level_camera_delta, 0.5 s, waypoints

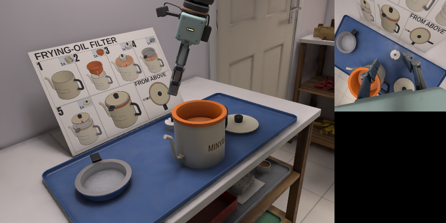R 1 246 690, -32 95 2, 9 1 100, 77. Camera 1221, -3 43 90, 100 8 0

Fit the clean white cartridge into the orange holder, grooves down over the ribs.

R492530521500543501486
